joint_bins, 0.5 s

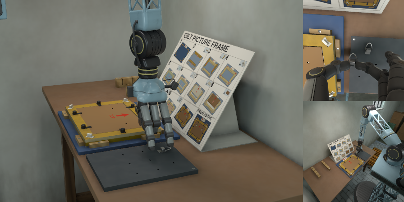R joints 23 62 -5 113 48 7 21, 542 -251 52, 1 0 -100, -8 -100 0, 11, tips 0 -20 158, 30 98 175, 0 14 160, -30 101 174. Torso joints 820. Base. Camera 26 -1308 538, 42 85 -31, 90 -45 0

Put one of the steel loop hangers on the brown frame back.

111 122 157 154 144 96 145 0 128 128 128 128 126 129 128 128 128 128 124 129 128 128 128 128
